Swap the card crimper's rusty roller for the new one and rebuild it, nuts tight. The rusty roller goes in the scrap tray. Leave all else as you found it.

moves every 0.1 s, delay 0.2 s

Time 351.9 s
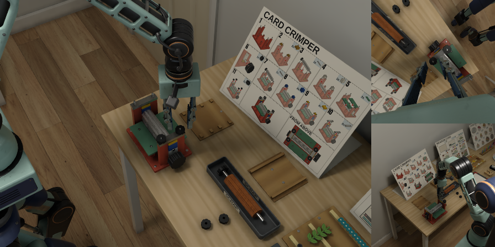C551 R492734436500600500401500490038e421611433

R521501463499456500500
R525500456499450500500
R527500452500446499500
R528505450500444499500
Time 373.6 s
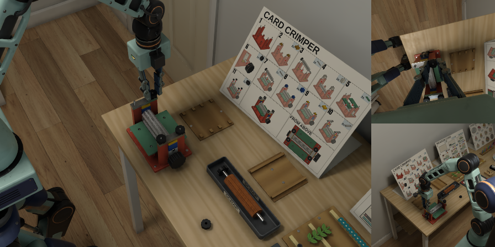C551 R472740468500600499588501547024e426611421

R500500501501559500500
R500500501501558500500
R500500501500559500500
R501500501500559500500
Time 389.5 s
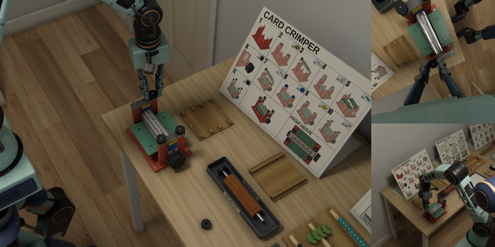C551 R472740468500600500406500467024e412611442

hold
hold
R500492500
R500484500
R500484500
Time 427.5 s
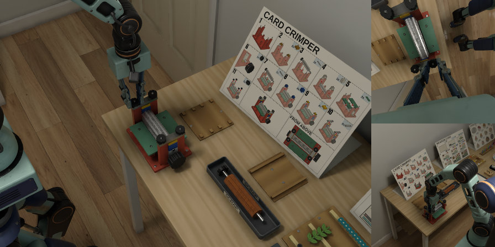C551 R460740460499600500410499456024e407606433

R500499500500518500500
R500499500500512500500
R500500500500495500500
hold
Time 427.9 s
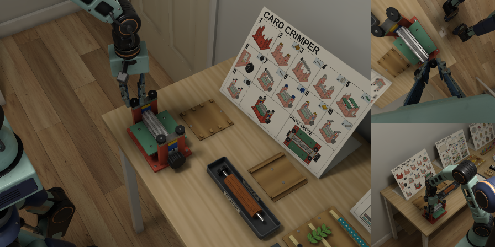C551 R460740460500600500401500484023e405606434

hold
hold
hold
R500500500500499500514
hold
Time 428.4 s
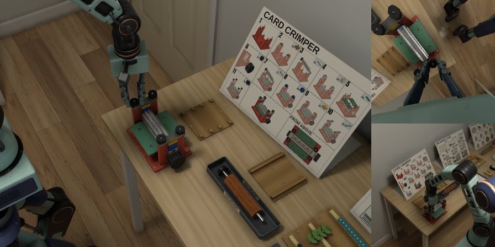C551 R460740460500600500402500479023e406606434

hold
hold
hold
hold
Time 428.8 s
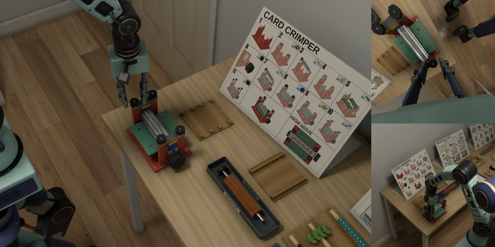C551 R460740461500600500402500478038e406606434

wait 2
R500491500
R500481500
R500470500
R498464499500500500540
R494460496500500500540
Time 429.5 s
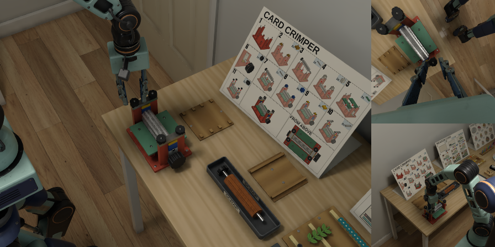C551 R460736461500600500403500478038e404604432

R489461491500500500540
R484464487500500501532
R482470486
R487481491
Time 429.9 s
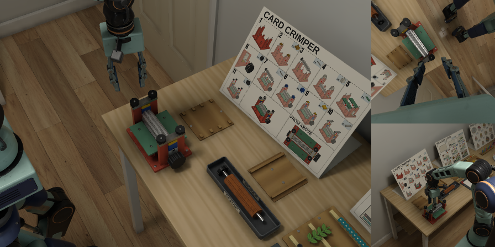C551 R457719459501600501402501478060e395599420

R494493496
R499499500
R500500500499500500500
hold
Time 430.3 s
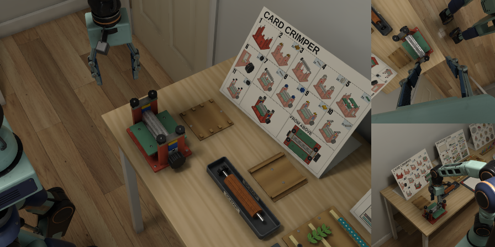C551 R452710455500600501402500478080e389597410

hold
hold
hold
hold
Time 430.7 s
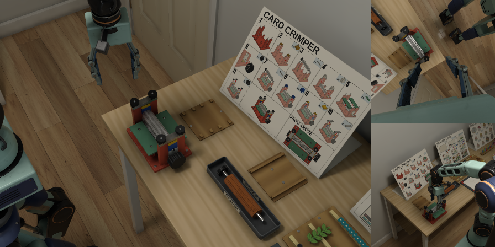C551 R452710455500600500402500478080e389597410

hold
hold
hold
hold
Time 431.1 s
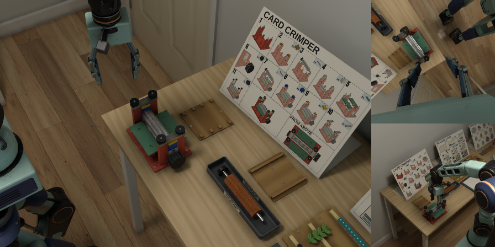C551 R452710455500600500402500478080e389597410

hold
hold
hold
hold
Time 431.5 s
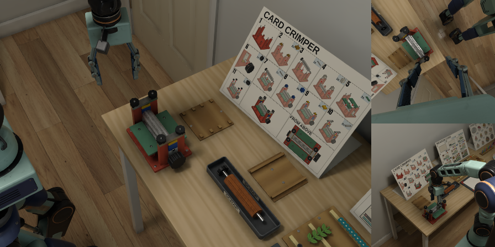C551 R452710455500600500402500478080e389597410

done
